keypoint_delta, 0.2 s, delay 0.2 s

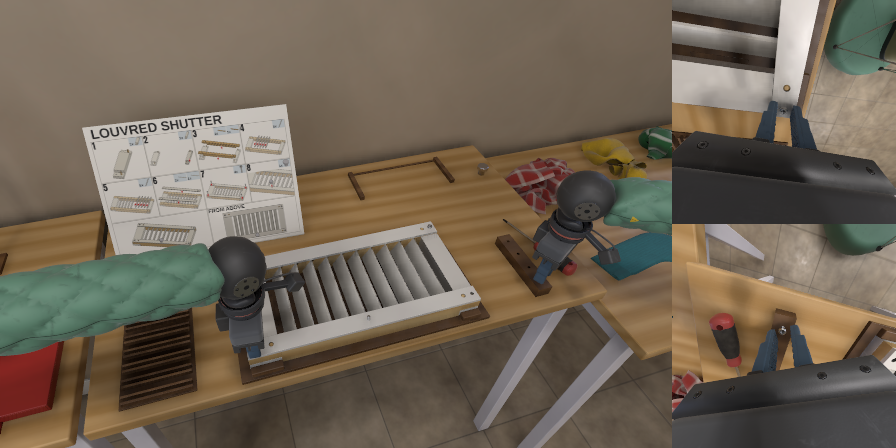R 432 684 558, 0 100 0, -72 0 -70, 20. L -140 672 386, 0 100 0, 19 0 -98, 20. Base. Camera 736, 0 70 72, 100 -1 0

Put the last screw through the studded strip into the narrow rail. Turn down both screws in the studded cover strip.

R500510501504501502497501496 L500500500 B500500500
